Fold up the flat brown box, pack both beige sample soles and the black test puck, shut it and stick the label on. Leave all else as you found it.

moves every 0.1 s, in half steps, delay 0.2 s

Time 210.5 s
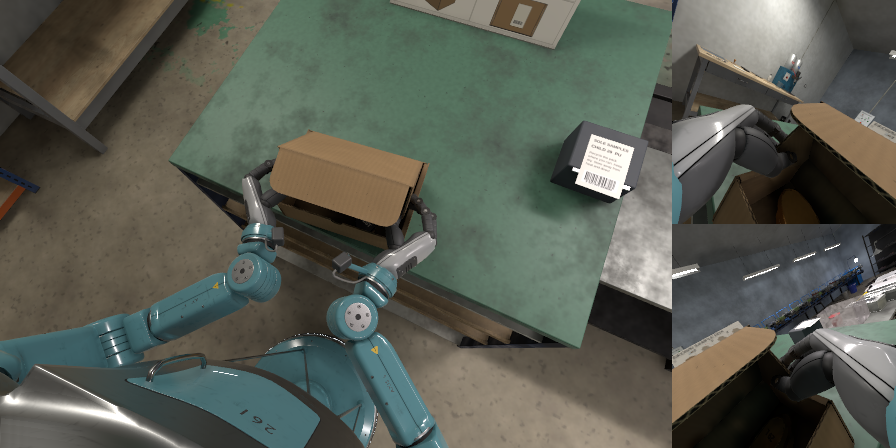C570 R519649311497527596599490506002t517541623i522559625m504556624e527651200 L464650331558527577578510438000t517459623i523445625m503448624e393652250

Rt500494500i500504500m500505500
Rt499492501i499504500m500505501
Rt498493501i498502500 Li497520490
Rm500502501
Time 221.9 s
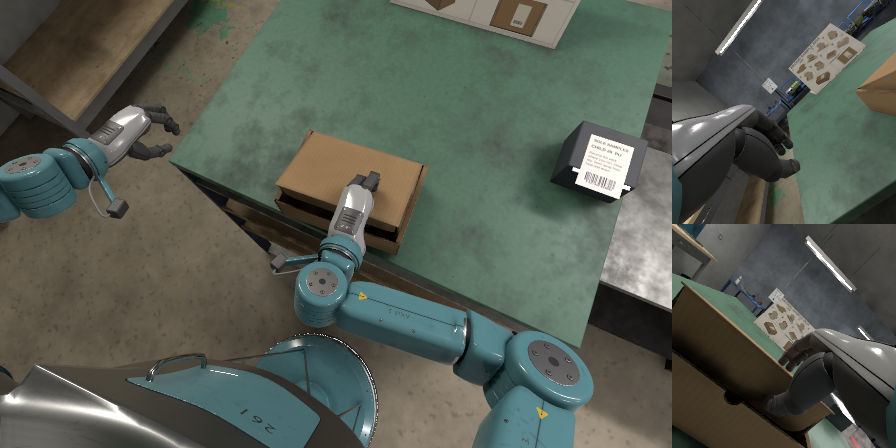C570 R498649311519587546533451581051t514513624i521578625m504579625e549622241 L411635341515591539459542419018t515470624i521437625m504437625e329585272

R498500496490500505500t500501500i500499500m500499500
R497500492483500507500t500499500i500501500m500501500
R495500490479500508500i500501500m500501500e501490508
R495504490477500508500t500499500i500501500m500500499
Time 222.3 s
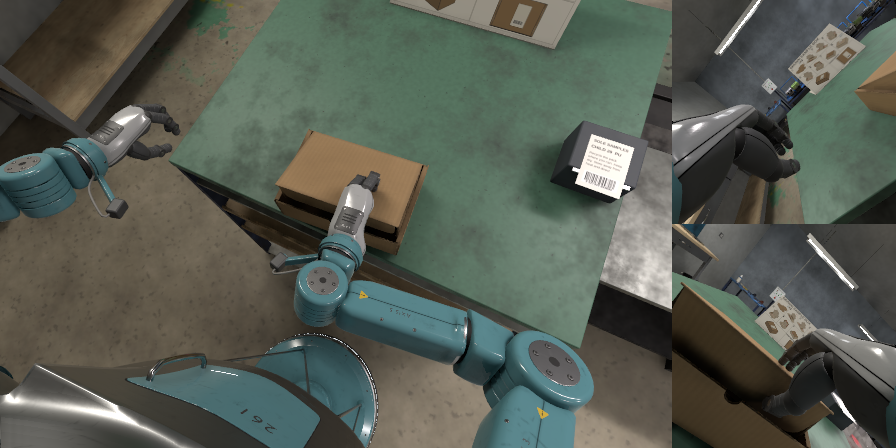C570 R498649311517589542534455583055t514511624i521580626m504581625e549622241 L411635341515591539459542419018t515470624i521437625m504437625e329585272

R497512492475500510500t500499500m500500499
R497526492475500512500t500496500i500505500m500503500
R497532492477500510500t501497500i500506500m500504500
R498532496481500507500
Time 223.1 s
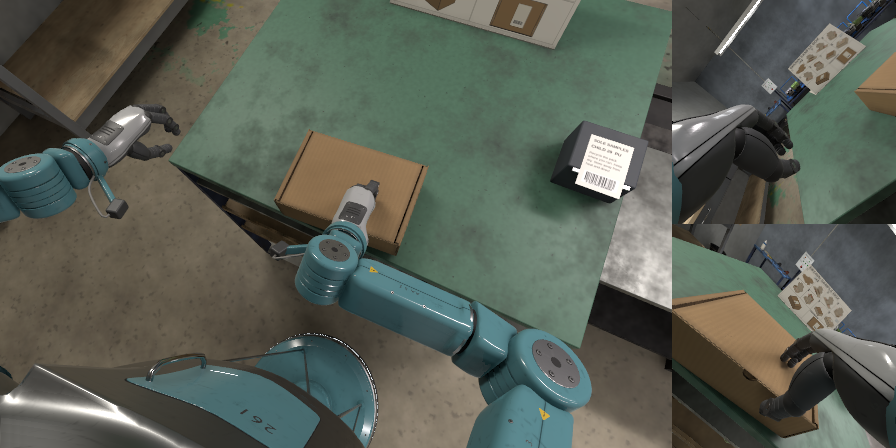C570 R497656307507598517537482591067t515506624i521589626m504589624e548623241 L411635340515591539460542419018t515470624i521437625m504437625e329585272

Rm501499502
hold
Ri499497500m501499502
R500514500m501498502
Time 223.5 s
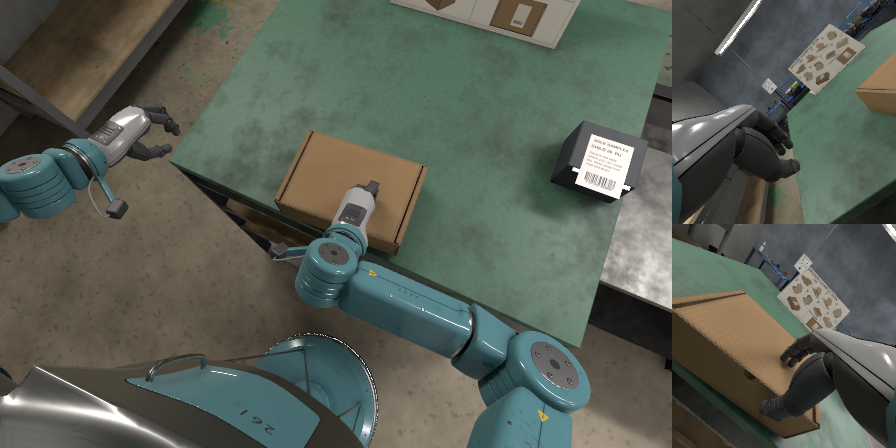C570 R497656307507598518538480591067t515506624i521588625m504589624e548623241 L411635340515591539460542419018t515470624i521437625m504437625e329585272

R500502500t500504500i500495500m500495501
R500472500t500510500i500491500m500490501e505484512
R508444501500500500500t500512500i500488500m500488500e511474517
R526432498510502497500t500511500i500488500m500488500e524472506
R551444494519504491500t500510500i500488500m500488500e539476483
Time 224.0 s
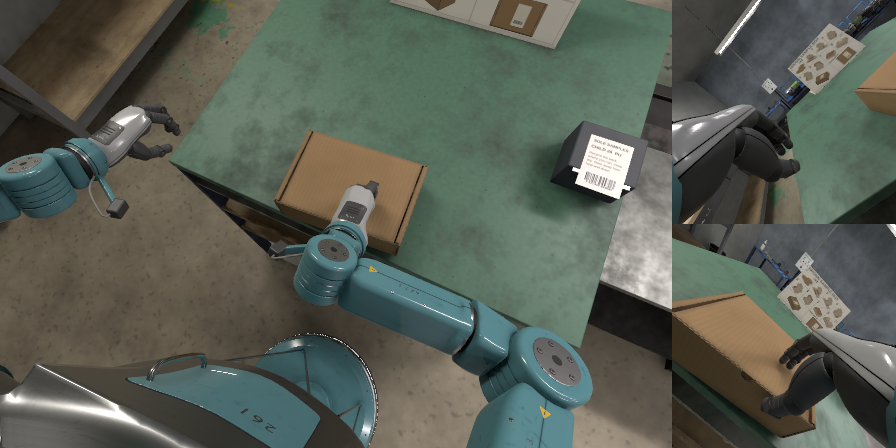C570 R497651307507598518537481591051t515514624i521579625m504580626e549620243 L411635341515591539460542419018t515470624i521437625m504437625e329585272

R581460492523504490500t500509500i500495500m500495500e559478458
R599476492521504492500t500503500i500496500m500494500e573476437
R609486490517504493500t500503500
R611488491515504493500t500503499i500496499m500497499
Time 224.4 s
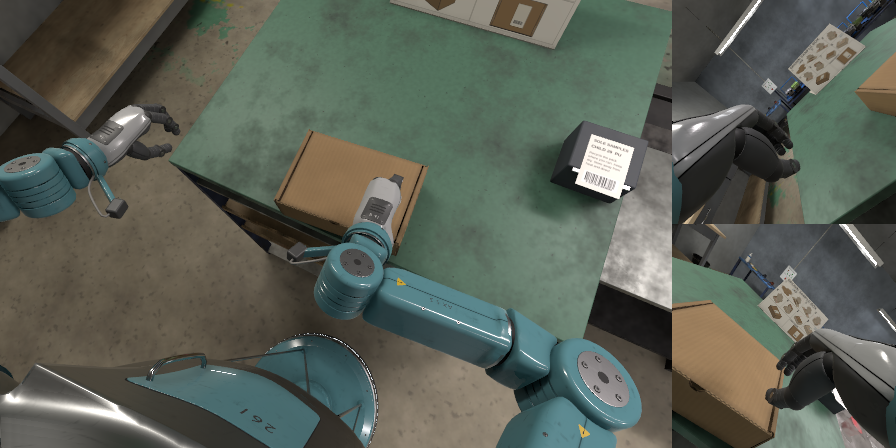C570 R512642306514594531538466586031t515524625i521569625m504571626e561615235 L411635341515591539460542419018t515470624i521437625m504437625e329585272

R609492490513502493500t500501500i500499500m500499500
R609494492510502495500t500503499i500498499m500498499e555460416
R611498493510502495500t501508498i500495499m500497499e547456417
R611498493510502495500t500500501i500501500m500500501e538458419
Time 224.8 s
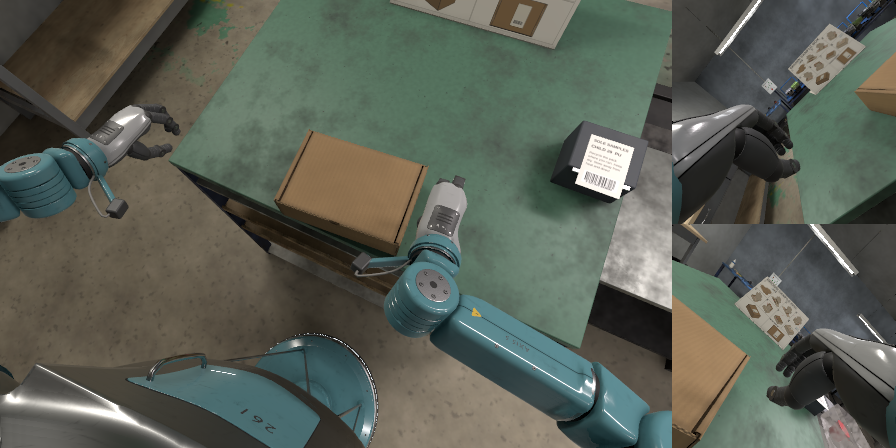C570 R536640304518590539538457582026t515526624i521566625m504567625e574608218 L411635341516591539460542419018t515470624i521437625m504437625e329585272

R609498490510502495500t500498501m500501501e530462422
R611498491510502497500e524460428
R611498493508502497500
R611500493508502497500
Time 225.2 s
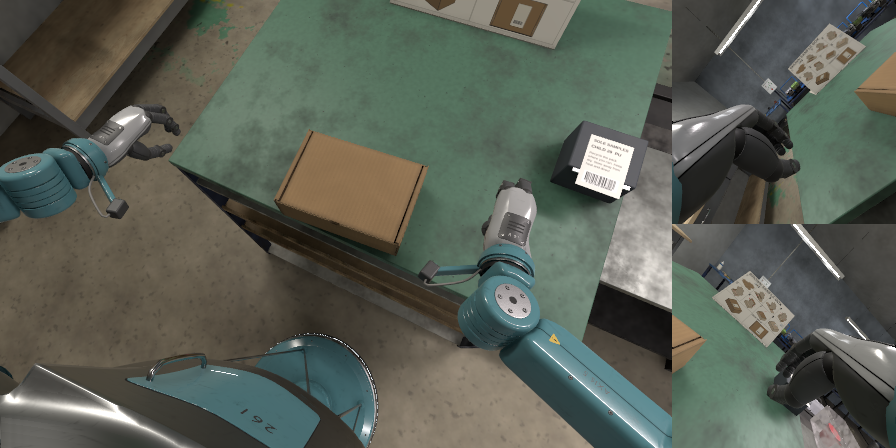C570 R559639303522586546537449578025t515527624i521567625m504567626e581600201 L411635341515591539460542419018t515470624i521437625m504437625e329585272

R609500492508502497500
R611500491508502497500
R611500491508502497500
R593502493506502496500
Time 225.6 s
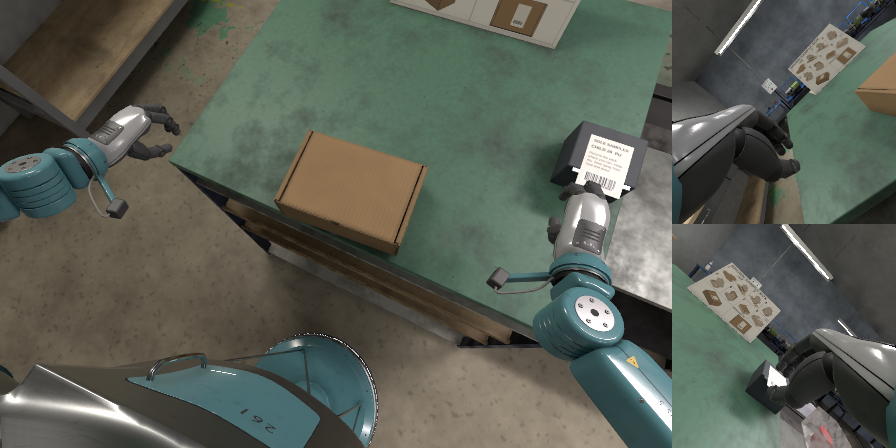C570 R583639301525583550537444574026t515526625i521567625m504567626e582594191 L411635341515591539460542419018t515470624i521437625m504437625e329585272

R550500496
R514500499
hold
hold
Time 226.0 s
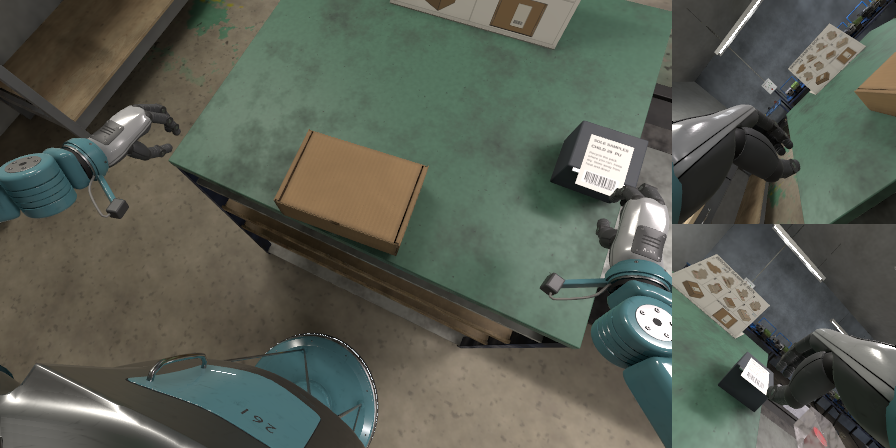C570 R595639300526581552537442572026t515526625i521567625m504567626e583592188 L411635341515591539460542419018t515470624i521437625m504437625e329585272

hold
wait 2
R498500502
hold
hold
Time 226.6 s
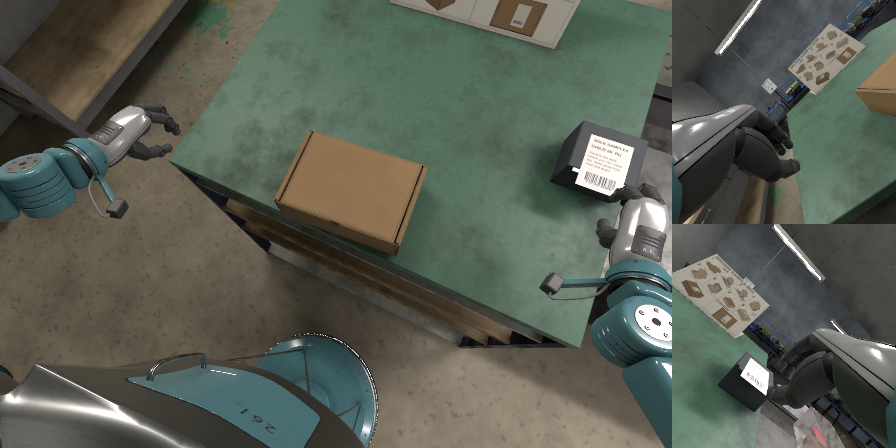C570 R595639301526581552537442572026t515526625i521567625m504567626e583593189 L411635341515591539460542419018t515470624i521437625m504437625e329585272

hold
R508536505515500493500
R513572511527498486500e486558519
R515586519533496485500
R516570527533498485500
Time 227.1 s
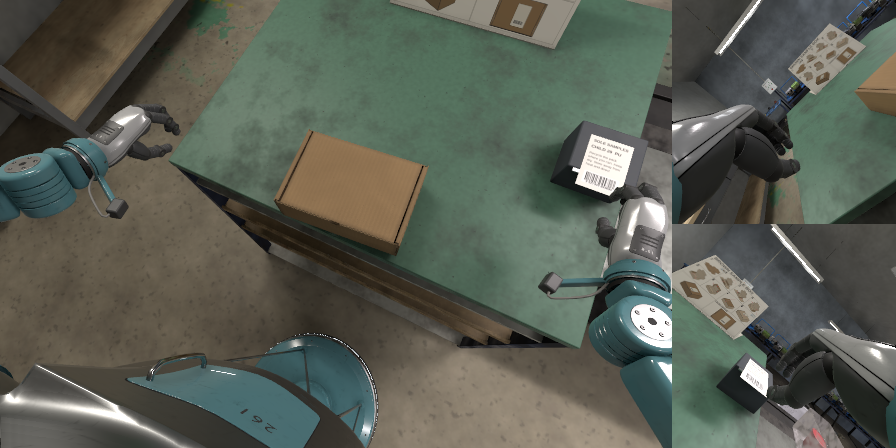C570 R596643302529577557535436568026t515526625i521567625m504567626e581598190 L411635341515591539460542419018t515470624i521437625m504437625e329585272

R518550531529498486500
R519528538523498488500
R521514542515500491500
R521506544
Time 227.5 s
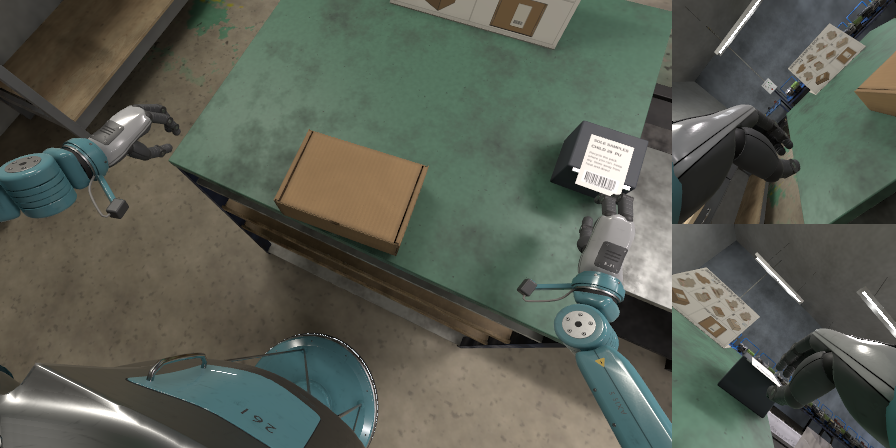C570 R600656308535559573526419553026t515526625i521567625m504567626e575613198 L411635341515591539460542419018t515470624i521437625m504437625e329585272

R521502546504500498500
R519500542
R512500527
hold
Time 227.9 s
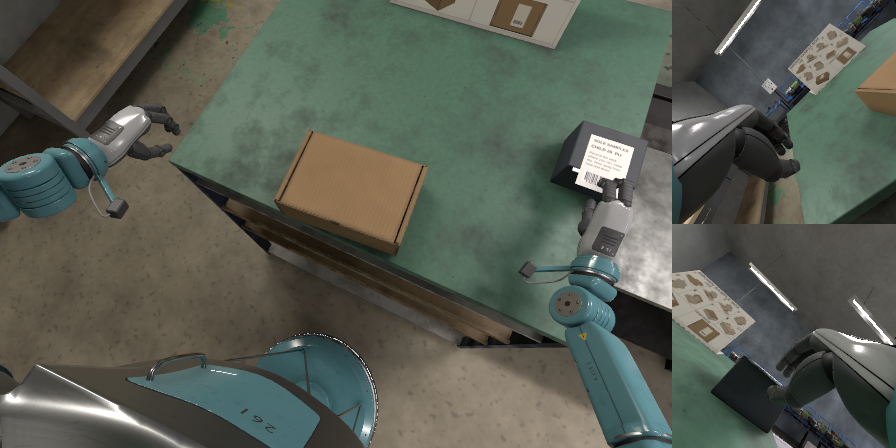C570 R605657318536554576523416548026t515526625i521567625m504567626e571618208 L411635341515591539460542419018t515470624i521437625m504437625e329585272

hold
hold
hold
hold
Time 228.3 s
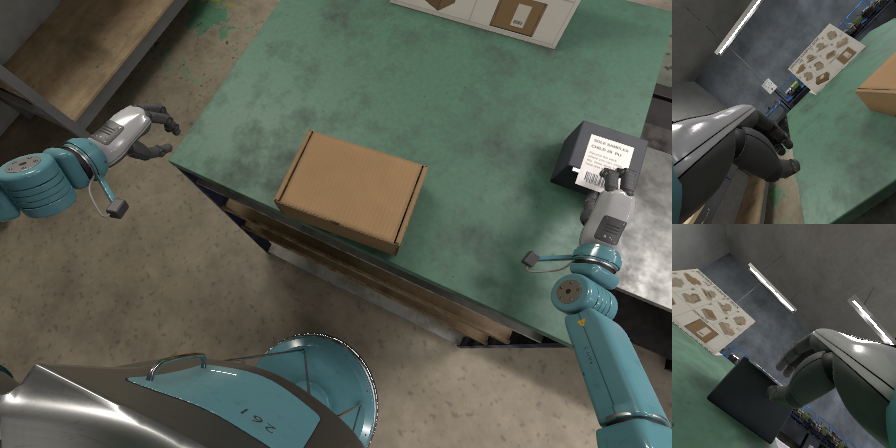C570 R606657320537554576523416548026t515526625i521567625m504567626e571618210 L411635341515591539460542419018t515470624i521437625m504437625e329585272

hold
R502500498
hold
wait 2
Rt500506500i500496501m500494500
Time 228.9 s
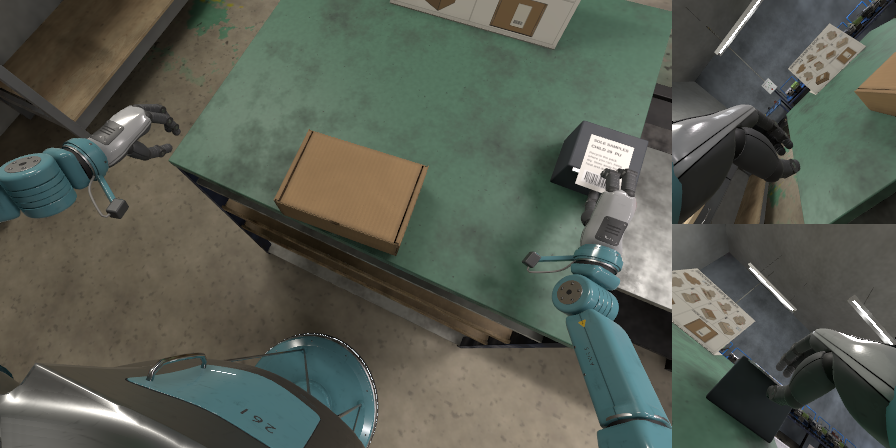C570 R606657320537554576523416548026t515526625i521567625m504567626e571618210 L411635341515591539460542419018t515470624i521437625m504437625e329585272

hold
Ri500495500m500494500
Rt500505500i500493500m500494500
Rt500505500i500493500m500494500
Ri500494500m500494500
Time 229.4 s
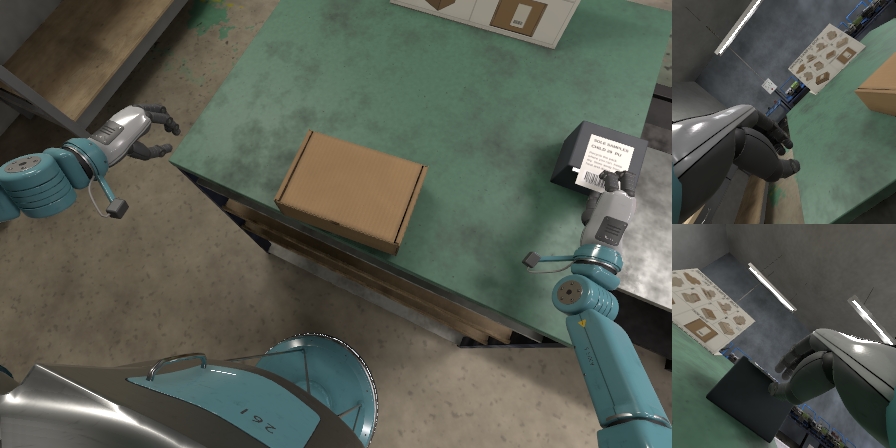C570 R606657320537554576523416548013t515533625i521562626m504560626e571618210 L411635341515591539460542419018t515470624i521437625m504437625e329585272

Rt500505500i500493500m500494500
Rt500505500i500493500m500494500
Rt500505500m500496499
Rt500504498i500495498
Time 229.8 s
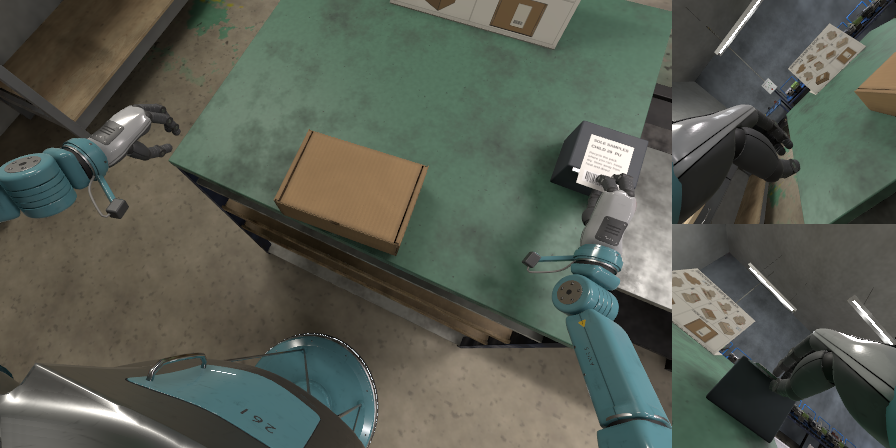C570 R606657320537553576523415548002t515537625i521554627m504554627e571618210 L411635341515591539460542419018t515470624i521437625m504437625e329585272

Rt501511495i499492496m500495496
Rt502518493i499489495m500493496
Rt502519492i499490495
Ri499490495
